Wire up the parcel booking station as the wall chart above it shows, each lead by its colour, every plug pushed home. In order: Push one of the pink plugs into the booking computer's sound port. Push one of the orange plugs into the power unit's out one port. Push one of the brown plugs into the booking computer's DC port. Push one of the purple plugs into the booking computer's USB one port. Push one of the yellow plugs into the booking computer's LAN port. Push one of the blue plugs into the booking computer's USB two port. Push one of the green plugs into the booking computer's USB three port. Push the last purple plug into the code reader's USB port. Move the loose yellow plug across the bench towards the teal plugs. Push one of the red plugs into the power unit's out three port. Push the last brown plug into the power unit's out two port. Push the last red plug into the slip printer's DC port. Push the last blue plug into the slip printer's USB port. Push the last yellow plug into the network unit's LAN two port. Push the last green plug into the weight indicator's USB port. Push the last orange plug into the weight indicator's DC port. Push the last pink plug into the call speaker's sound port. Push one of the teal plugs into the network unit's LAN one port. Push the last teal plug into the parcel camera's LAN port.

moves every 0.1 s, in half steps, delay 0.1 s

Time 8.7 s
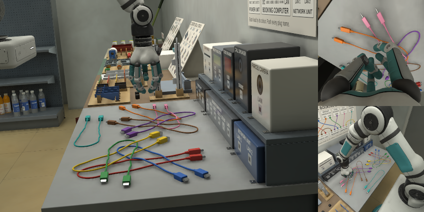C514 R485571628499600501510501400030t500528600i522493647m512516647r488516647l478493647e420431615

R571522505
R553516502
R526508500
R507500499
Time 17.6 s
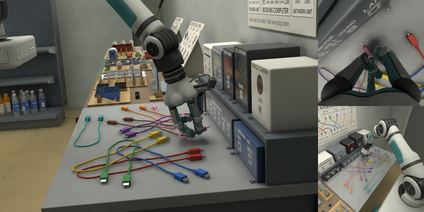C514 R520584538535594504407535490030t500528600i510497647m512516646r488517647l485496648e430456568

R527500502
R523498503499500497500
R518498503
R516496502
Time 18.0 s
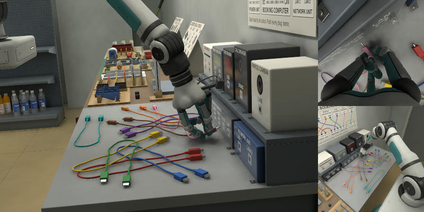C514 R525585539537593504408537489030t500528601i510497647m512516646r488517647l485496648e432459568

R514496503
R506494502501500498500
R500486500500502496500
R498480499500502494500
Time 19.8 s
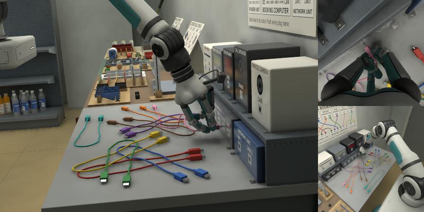C514 R527581539541591504409541491025t500528600i511497648m509512647r489514649l486497648e431457569

Rm496496499r505493497l505502499
hold
Ri499501499m499499499
Ri499502499m498498498
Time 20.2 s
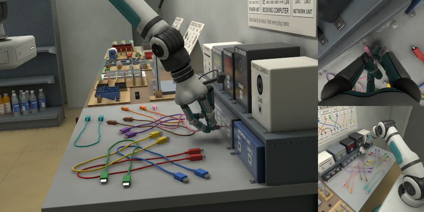C514 R527581539541591504409541491023t500528600i511496647m509511648r489513649l486497650e431457569

Ri498503497m496497497
Ri495504496m494496496
Ri493504496m492495496r504496497
R500498500i492504496m491494495l505501498
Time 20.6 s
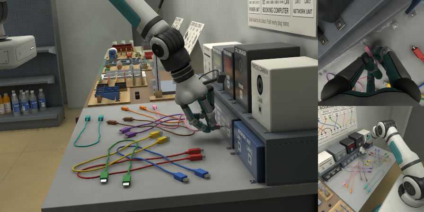C514 R527581539541591504409541491023t500528600i511497647m509511647r490512649l487497650e431457569

R504498502
R507498503500502500500
R510494502501502498500
R510490502500502496500
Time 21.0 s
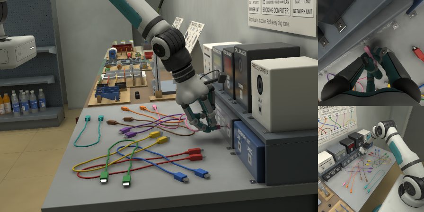C514 R528581539541591504409541492024t500528600i510498646m507512647r488513649l486498650e431457569

R509488499501500492500i500498501m501497500
R510490502500500489500i500497501m501495500
R510492502500500483500i499496501m500493499
R512494503503500477500i497496499m498490496r504494497
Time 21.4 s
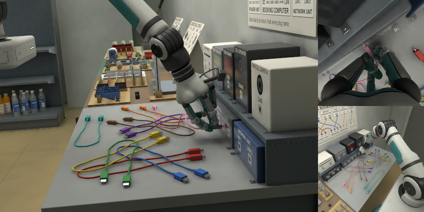C514 R529580540547588504412547492026t500528600i512496648m511512649r490515649l487499649e431456569

R509494499502500475500i494497497m493489494r504492496l503499499
R510494497502500475500i493499496m491493494
R510494497501500477500
R509494499499500480500i501504500m495503499
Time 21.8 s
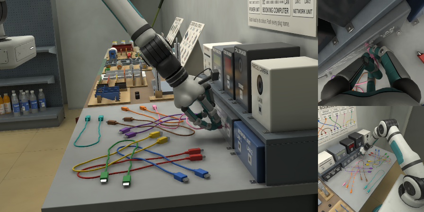C514 R530579540560580506421561493023t500528600i506493645m511507647r488514649l487498649e430455567

R504496500m493506499r506496497
Rr506497497
Rm491503498r506497498
Rm489501497l502500500
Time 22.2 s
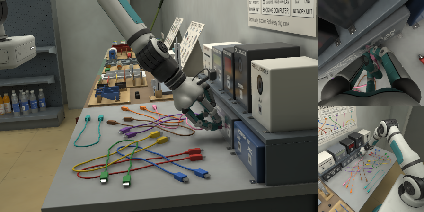C514 R531579540564577506423564493026t500528600i509496646m510512647r487515650l488498649e429455567

Ri506499501m500507500r497505500l494498501
Rr497505500
Ri506498501m502506500r497505500
Ri506498501m505504500r497505500l496499501
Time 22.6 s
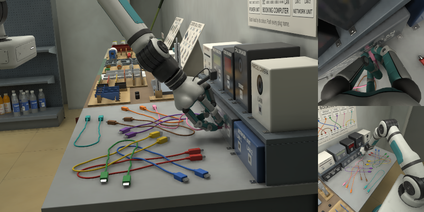C514 R532579540564577506424564493033t500528600i514495647m511517647r483519650l484496650e429456567

Ri506498500m507502499r499502500l498500500
Ri506498500m506503500r500500499
Ri504499499m503505500r501500498l496498499
Rr500502498l495497500
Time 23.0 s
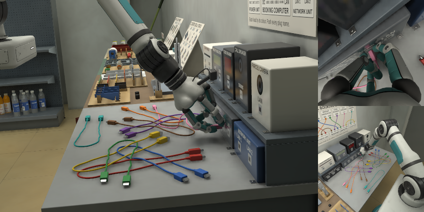C514 R531579540564577506424564493038t500528600i521493647m517520647r483521649l481496649e429455567

Rr500502499l495497500
Rm500501500r500502499l498498499
hold
Rm499500500l501500498
Rl501500498
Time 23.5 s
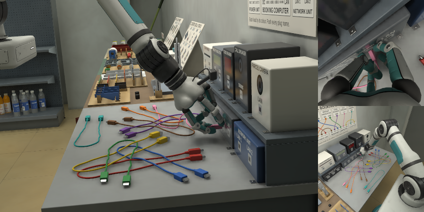C514 R531579540564577506424564493041t500528600i521493647m517523647r483523647l478493648e429455567

R495500502500500504500
R488504502498500514500
R484506502498500521500
R482504501499500523500
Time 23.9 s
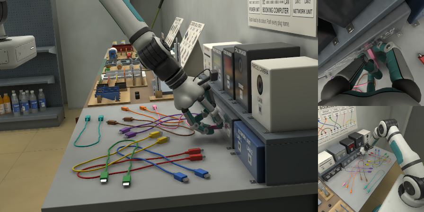C514 R530580540557582505418557493041t500528600i521493647m517523647r483523647l479493647e430455567

R481502499498500525500
R483500500498500527500
R486500498497502523500
hold
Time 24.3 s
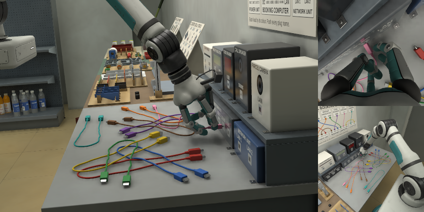C514 R526581540542591504410542492041t500528600i522493647m517523647r483523647l479493647e431456569

hold
hold
Rm496495500r504495500
hold
Rm496494500r504494500
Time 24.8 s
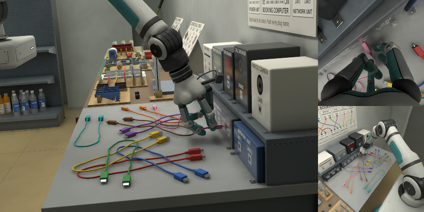C514 R526581539541591504409541492037t500528600i522493647m515521647r485521647l479493647e431456569

Rr503497499
Rm499498500
hold
R498498499
hold
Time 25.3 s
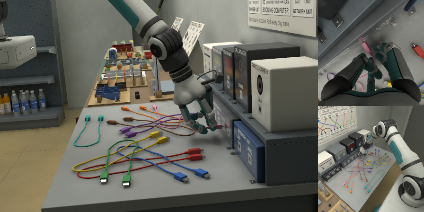C514 R526581539541591504409541492030t500528600i522493647m512516647r488517646l479493647e431456569

hold
hold
R504500502
R509502504500502500500
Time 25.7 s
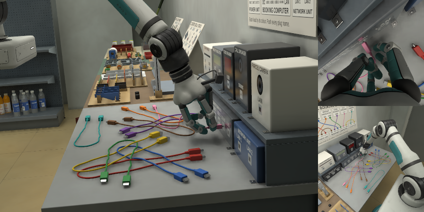C514 R526581539541591504409541492030t500528600i522493647m512516647r488517646l479493647e431456569

R507500503
hold
R497498501
hold
Ri494502500m496495500r503495500l506502500
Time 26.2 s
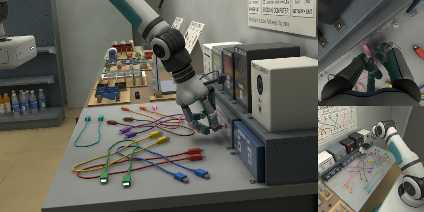C514 R527582540541591503409541493030t500528600i522493647m512516647r488517646l479493647e431457569

hold
Ri494502500r503495500
Ri494502500m497496500r503496500l506502500
Ri494502500l506502500
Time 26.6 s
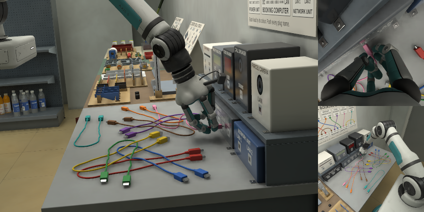C514 R527582540541591503409541493023t500528600i516495647m509512647r491512647l484495647e431457569

Ri494502500m497496499r502497500l506502500
Rm497496497r503496498
Ri493502498m496495496r504495498l507502498
Ri491502496r505494496l509503496
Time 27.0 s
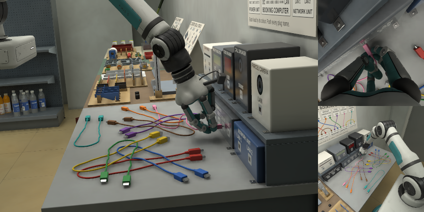C514 R527582540541591503409541493021t500528600i512496648m508511648r492511648l488496648e431457569

Ri489503494m495495496r506494496l511503495
Ri488503494r506494495l512504494
Rm494494495
hold
R500498500
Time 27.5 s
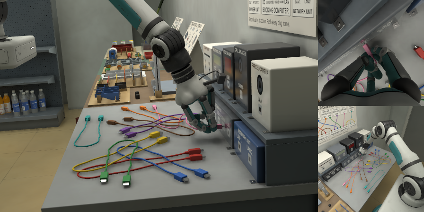C514 R527582540541591503409541493020t500528600i512496648m508510647r493510647l489496648e431457569

R500496500500496500500
R503494499500494500500
R503494499
hold
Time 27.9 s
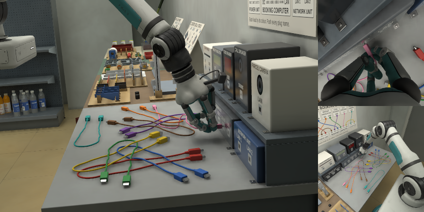C514 R527581540540591504409541491020t500528600i512497648m508511647r492510647l489497648e431457569

hold
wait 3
R504496500
R508496501498502499500
R510494502499502497500
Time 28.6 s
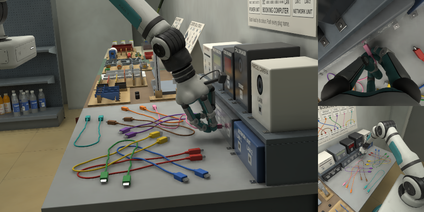C514 R528581539540591504409540491021t500528600i512497648m508511647r492511647l489497648e432458569

R513490501500502496500
R515488500501500492500
R516488502500500489500
R514488502500500483500i497494498m499494498r500495498l502494498
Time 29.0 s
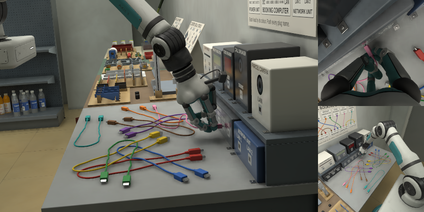C514 R528581540543590505410543492023t500528600i512500648m508514648r493513648l489500648e431457569

R514490502501500477500i498491499m499490497r501491497l501490499
R514490502502500475500i498491499m500489497r501488495l500490499
R513490499502500475500i494492497m501486496r500485494l504492498
R511490500502500475500i491496495m500485494r500484493l506498497
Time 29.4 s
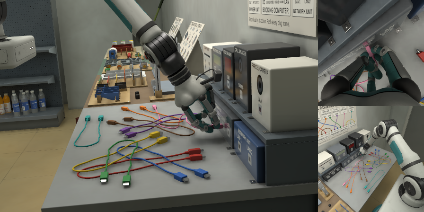C514 R529580540555584506417555493025t500528600i513494648m509515649r491513648l488492647e430456567

R511490500500500478500i489501495m500484494r503486493l504504499
hold
R511492500i502509501r504510503l498507501
Ri503509502r505509503
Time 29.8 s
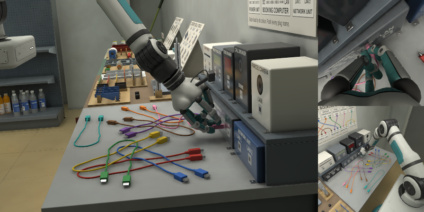C514 R530580540563578506423563494024t500528600i507491646m510517650r488503645l492491646e429455567

Ri504509502r506508502
Ri508504501m501495498r501508500l493501500
Ri507502501m504505500r498506501
Ri506500501m504504500r495504500
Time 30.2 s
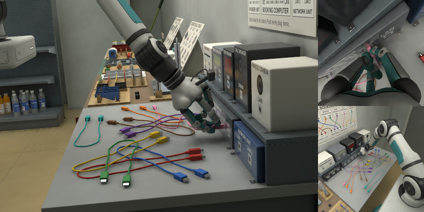C514 R530579540563577506423563494030t500528600i511497647m511521651r489512647l488496646e429455567

Ri505495500m507503500r493502500l494498500
Ri504494500m505500499r492501499l494498500
Ri505496500m501499498r496504499
Ri505498500m500500499r500507500
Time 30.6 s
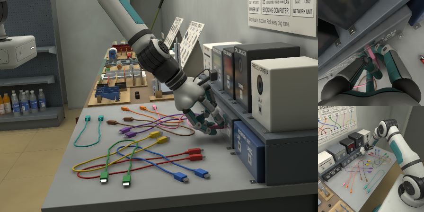C514 R531579540564577506423564493038t500528600i517493647m517523650r481515647l481494646e430456567

Ri504500499m499500498r502507499
Rm500501498
hold
Rm500500498r500501500
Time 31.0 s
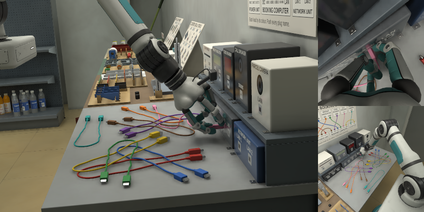C514 R531579540564577506423564493040t500528600i521492646m516523647r483522646l479493646e429456567

Ri500501500m500500499
hold
R497496501
R481486499
R461472499
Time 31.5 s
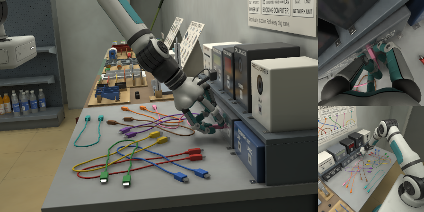C514 R531579540564577506423564493040t500528600i521493646m516523646r483522646l479493646e429454567

R445452519495488502500
R441438545489472506500
R442450580484456508500
R443478609478444511500
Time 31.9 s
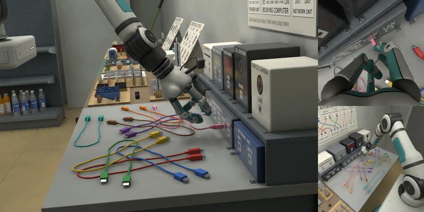C514 R520569546561579510424562480040t500528600i521493646m516523646r483522646l479493646e422440571

R443496624478438513500
R444498626477438514500
R445498625477438514500
R445496625478438513500
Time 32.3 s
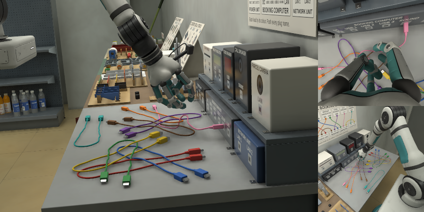C514 R508567571547586520437548439041t500528600i521493646m516523646r483522646l479493646e419432582

R443498626478436513500
R443498626478436513500
R445498625477438514500
R447496625477438514500
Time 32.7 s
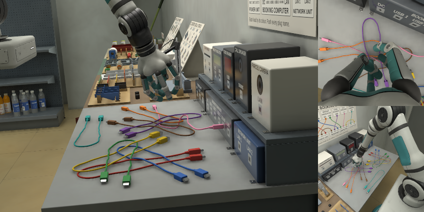C514 R496567598530593522469531410040t500528600i521493646m516523646r483522646l479493646e416427595

R445496625478438513500
R445498625478440513500
R443498624480440513500
R446496623480438513500
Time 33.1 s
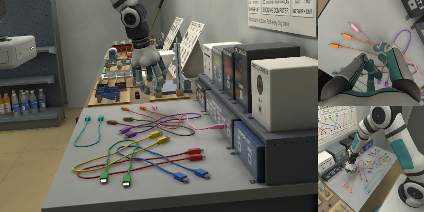C514 R483567624512598514510513401041t500528600i521493646m516523646r483522646l479493646e414424611

R447496621478440513500
R450498613478444511500
R465498574486462507500
R484498528
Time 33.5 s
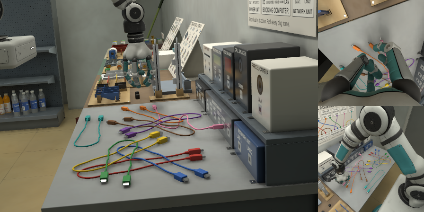C514 R472567649501600501549500413040t500528600i521493646m516523646r483522646l479493646e411426625

hold
hold
hold
hold
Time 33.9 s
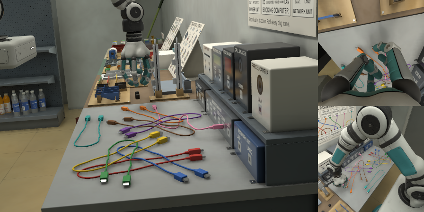C514 R472567650500600500552500414041t500528600i521493646m516523646r483522646l479493646e411426625

B500498500
B500490500
B500476500
B501462499
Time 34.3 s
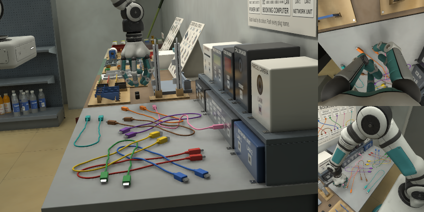C514 R472567648500600500552500414040t500528600i521493646m516523646r483522646l479493646e412426620

B501450499
B501443499
B501438499
B501438499
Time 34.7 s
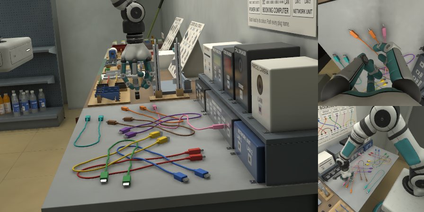C514 R474567625500600500551500414040t500528600i521493646m516523646r483522646l479493646e414426597

B501440500
B501446500
B501456499
B501468499
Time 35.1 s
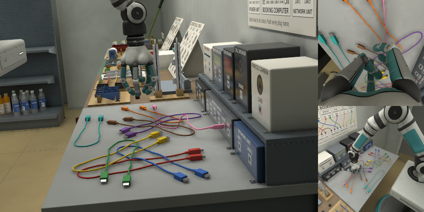C514 R476567601500600500551500414041t500528600i521493646m516523646r483522646l479493646e416426574

B500482500
hold
hold
hold
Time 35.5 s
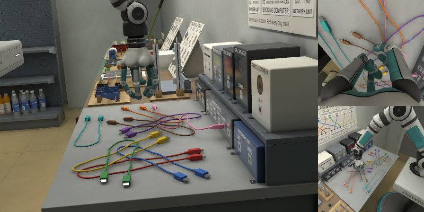C514 R477567594500600500551500414040t500528600i521493646m516523646r483522646l479493646e417426570

hold
hold
hold
hold
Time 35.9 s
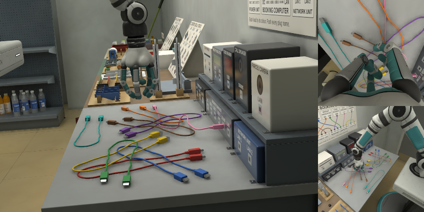C514 R477567594500600500551500414041t500528600i521493646m516523646r483522646l479493646e417426570

hold
R504508545
R507518594
R512526626
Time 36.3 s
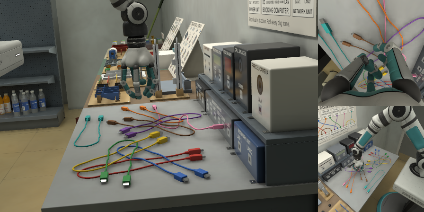C514 R478568601500600500551500414040t500528600i521493646m516523646r483522646l479493646e418429575

R512526630
R509522611
R506516582
R504506545
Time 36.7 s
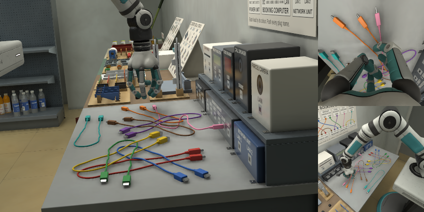C514 R480574626500600499551500414041t500528600i521493646m516523646r483522646l479493646e421439587

hold
hold
hold
hold
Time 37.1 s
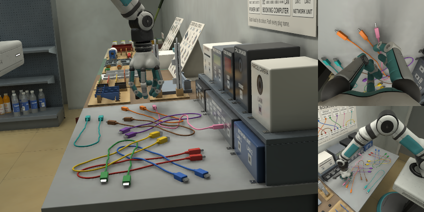C514 R480575630500600500551500414040t500528600i521493646m516523646r483522646l479493646e421440588

hold
hold
hold
R499498497
R500498496
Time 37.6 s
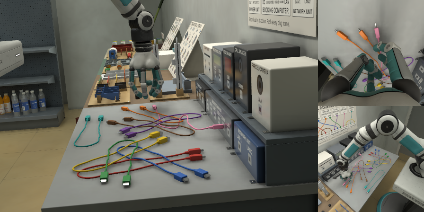C514 R480575630500600500551500414040t500528600i521493646m516523646r483522646l479493646e421440588

hold
hold
hold
hold
Rm497495500r504496500
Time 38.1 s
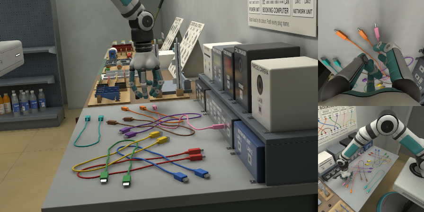C514 R480575630500600500551500414041t500528600i521493646m516523646r483522646l479493646e421440588

hold
Rm497495500r504496500
Rm497496500r503496500
hold
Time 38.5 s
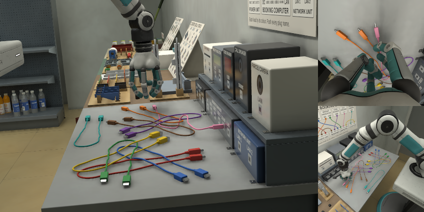C514 R480575630500600500551500414033t500528600i521493646m513518647r487518646l479493646e421440588

hold
hold
hold
hold
